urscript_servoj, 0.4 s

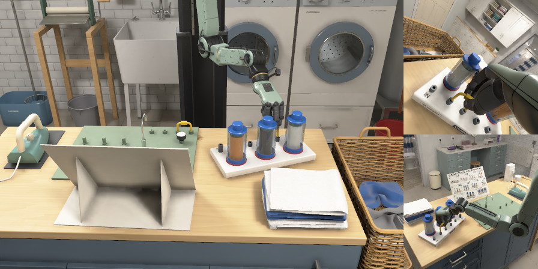R joints -26 4 100 -12 -59 10, 595 227 968, 18 -2 -98, 95 28 16, 8, tips 20 41 149, 31 69 150, 8 68 150, -13 51 67. Torso joints 819. Camera 1926 -94 1725, -86 3 -51, 5 100 -2
servoj([-0.4549, 0.0664, 1.7466, -0.2022, -1.0246, 0.1790])
rq_move(237)
set_thumb([0.020, 0.041, 0.149])
set_index([0.031, 0.069, 0.150])
set_middle([0.008, 0.068, 0.150])
set_ring([-0.013, 0.051, 0.067])
set_torso([0.819])

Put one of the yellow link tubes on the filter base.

servoj([-0.4530, 0.0638, 1.7376, -0.2023, -1.0130, 0.1797])
rq_move(255)
set_thumb([0.022, 0.057, 0.144])
set_index([0.029, 0.062, 0.148])
set_middle([0.008, 0.060, 0.147])
set_ring([-0.014, 0.052, 0.067])
